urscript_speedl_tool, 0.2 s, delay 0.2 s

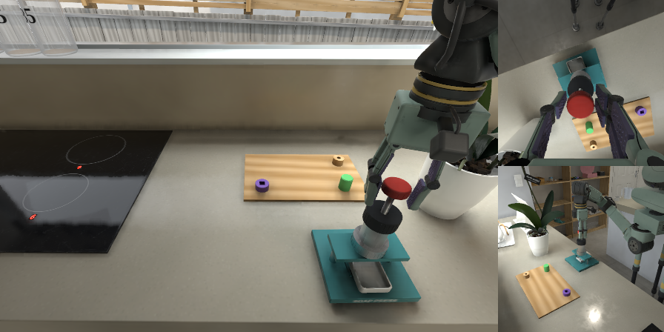R 221 254 265, 0 100 -1, -94 0 34, 49. Base. Head 16 37. Camera 454, 0 61 80, 100 0 0

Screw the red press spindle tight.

speedl(in_tool([-0.002, -0.001, 0.001, 0.03, 0.00, -0.20]), a=5)
rq_move(151)
set_base([0.000, 0.000, 0.00])
set_head([0.00, 0.00])
